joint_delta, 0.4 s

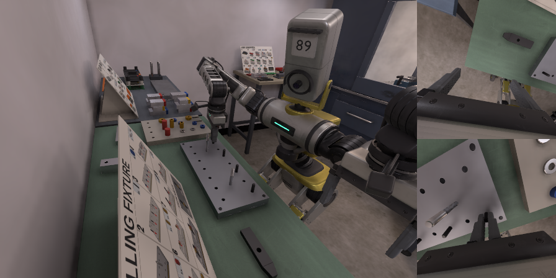R joints 131 48 -109 128 -62 84 -91, 314 -158 27, 0 0 -100, -26 -96 0, 9. L joints 162 69 -130 99 -63 115 -152, 336 391 154, 0 0 -100, 0 -100 0, 110. Torso joints 240. Base. Camera 702 474 449, -43 -75 -50, -88 47 6

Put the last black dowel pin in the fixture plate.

R499500499501498499501515 B500500500
